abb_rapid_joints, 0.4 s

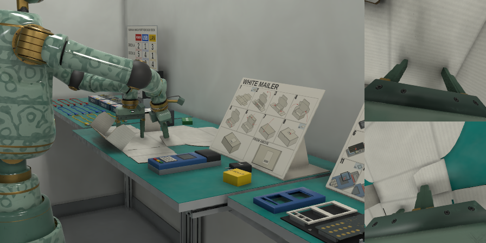R joints 80 21 -95 79 84 -68 92, 575 -57 35, 29 20 -94, -12 -96 -24, 0. L joints 62 18 -73 86 93 -112 6, 474 67 15, 0 1 -100, -100 6 0, 86. Torso joints 321. Base. Camera -182 -1698 450, 44 88 -20, 89 -45 0
T_ROB_R: MoveAbsJ [79.9,20.9,-94.7,78.7,84.1,-68.3,92.0], vmax, fine, tool0;
T_ROB_R: g_MoveTo 0.0;
T_ROB_L: MoveAbsJ [62.5,18.0,-73.5,86.5,93.1,-112.4,6.4], vmax, fine, tool0;
T_ROB_L: g_MoveTo 86.3;
Set_torso [320.5];
Set_base [0.0,0.0,0.0];

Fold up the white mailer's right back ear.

T_ROB_R: MoveAbsJ [79.3,20.4,-94.6,77.7,83.6,-67.6,91.3], vmax, fine, tool0;
T_ROB_R: g_MoveTo 0.1;
T_ROB_L: MoveAbsJ [61.5,17.6,-73.7,85.3,91.5,-111.3,4.9], vmax, fine, tool0;
T_ROB_L: g_MoveTo 86.5;
